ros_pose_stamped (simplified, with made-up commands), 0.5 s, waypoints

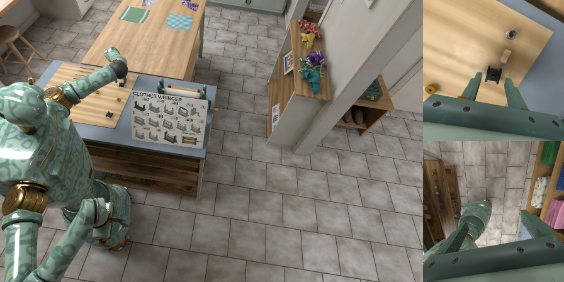R 341 -331 273, 0 0 -100, 0 -100 0, 110. L 238 679 51, -1 0 -100, 100 -8 0, 48. Base. Camera 607 -566 1219, 13 53 -84, 99 -11 9
right_pose: {position: {x: 0.3414, y: -0.3313, z: 0.2727}, orientation: {x: 1.000, y: 0.000, z: 0.002, w: 0.002}}
right_gripper: {position: 0.1100}
left_pose: {position: {x: 0.2376, y: 0.6786, z: 0.0513}, orientation: {x: -0.734, y: -0.679, z: 0.003, w: 0.001}}
left_gripper: {position: 0.0475}
base: {forward: 0.0000, left: 0.0000, turn_left: 0.000}

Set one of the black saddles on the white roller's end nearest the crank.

right_pose: {position: {x: 0.3413, y: -0.3314, z: 0.2727}, orientation: {x: 1.000, y: 0.000, z: 0.002, w: 0.002}}
left_pose: {position: {x: 0.2383, y: 0.6785, z: 0.0291}, orientation: {x: -0.734, y: -0.679, z: 0.001, w: 0.001}}
base: {forward: -0.0001, left: 0.0000, turn_left: 0.000}
